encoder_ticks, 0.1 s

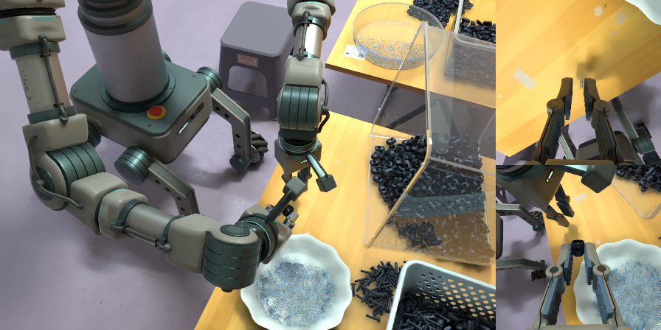R joints 47 31 -7 80 81 -100 115, 564 -260 131, -3 75 -66, 97 -14 -20, 14. L joints 81 -9 -85 60 57 -82 35, 534 -143 43, 4 -2 -100, -56 -83 -1, 14. Torso joints 107. Camera 736 -632 841, -32 50 -81, 86 50 -3
2586,2403,1971,2959,2972,906,3356,14,2970,1942,1086,2726,2701,1120,2448,14,107

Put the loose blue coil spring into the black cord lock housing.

2586,2403,1971,2959,2972,906,3356,0,2966,1937,1083,2713,2699,1126,2438,14,107
